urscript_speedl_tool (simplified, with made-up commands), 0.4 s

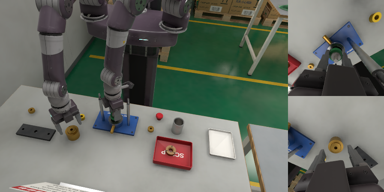R -286 702 495, 0 100 1, -78 1 -63, 74. L -99 697 564, 0 100 0, -49 0 87, 42. Base. Camera 1596, 3 71 70, 100 -5 0

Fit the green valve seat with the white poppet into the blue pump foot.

right: speedl(in_tool([0.005, -0.003, 0.076, 0.00, 0.00, 0.00]), a=5)
right: rq_move(54)
left: speedl(in_tool([-0.003, -0.001, 0.035, 0.00, 0.00, 0.00]), a=5)
left: rq_move(168)
set_base([0.000, 0.000, 0.000])
